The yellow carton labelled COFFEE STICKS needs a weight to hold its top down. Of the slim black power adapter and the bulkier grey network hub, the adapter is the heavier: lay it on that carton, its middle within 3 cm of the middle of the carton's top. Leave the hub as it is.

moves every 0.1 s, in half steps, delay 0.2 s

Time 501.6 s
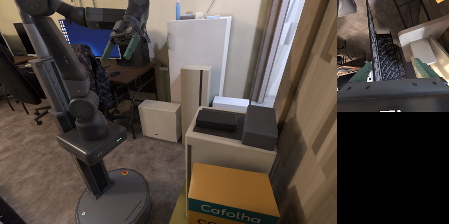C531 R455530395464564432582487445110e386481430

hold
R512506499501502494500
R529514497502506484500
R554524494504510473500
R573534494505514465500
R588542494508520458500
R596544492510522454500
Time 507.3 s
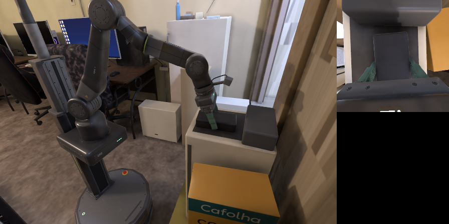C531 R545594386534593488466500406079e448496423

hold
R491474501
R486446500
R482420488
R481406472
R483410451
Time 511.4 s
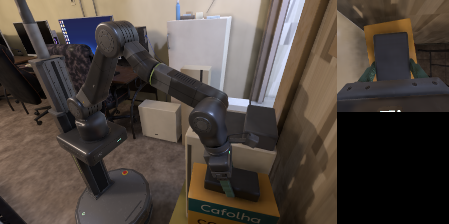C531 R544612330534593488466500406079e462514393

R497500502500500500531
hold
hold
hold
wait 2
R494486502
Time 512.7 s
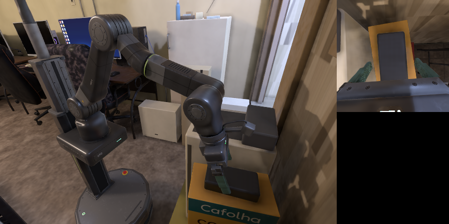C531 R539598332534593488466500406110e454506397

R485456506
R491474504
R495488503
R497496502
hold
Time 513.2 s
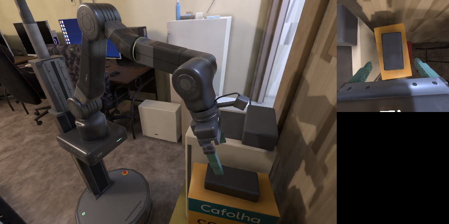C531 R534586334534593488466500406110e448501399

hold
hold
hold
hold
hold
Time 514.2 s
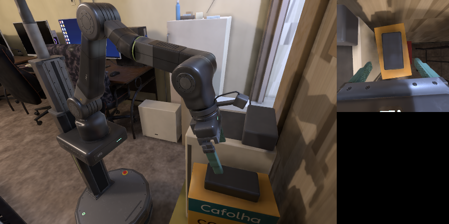C531 R534586334534593488466500406110e448501400

done
